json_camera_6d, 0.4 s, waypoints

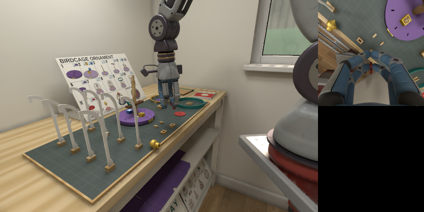R 36 -9 635, 8 94 34, -24 -31 92, 0, tips 19 -7 146, 18 7 146, -18 9 146, -18 -10 146. Base. Camera 1105, -2 -95 -33
{"arm": {"position": [0.036, -0.009, 0.635], "rotation": [-0.969, 0.150, -0.197, -0.235, -0.312, 0.920], "gripper": 0.000, "thumb": [0.019, -0.007, 0.146], "index": [0.018, 0.007, 0.146], "middle": [-0.018, 0.009, 0.146], "ring": [-0.018, -0.010, 0.146]}, "base": [0.000, 0.000, 0.000]}

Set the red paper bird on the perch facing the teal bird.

{"arm": {"position": [0.014, -0.039, 0.687], "rotation": [-0.793, -0.118, 0.598, 0.605, -0.269, 0.749], "gripper": 0.000, "thumb": [0.019, -0.004, 0.145], "index": [0.018, 0.003, 0.144], "middle": [-0.018, 0.004, 0.144], "ring": [-0.018, -0.005, 0.144]}, "base": [0.000, 0.000, 0.000]}
